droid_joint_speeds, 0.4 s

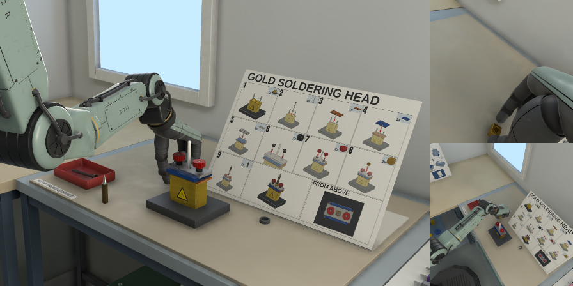R joints -28 13 83 -10 -59 20, 611 272 882, 0 4 -100, 98 19 1, 10, tips 19 36 148, 21 78 150, 8 52 90, -13 49 80. Torso joints 787. Camera -101 -682 1360, 63 71 -32, 76 -65 4

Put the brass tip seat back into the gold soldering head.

[0.00, 0.00, -0.03, 0.00, 0.03, 0.01, 0.97, 0.000, 0.008, 0.000, 0.000, -0.006, 0.000, 0.000, 0.000, 0.000, 0.000, 0.000, 0.000, 0.000]
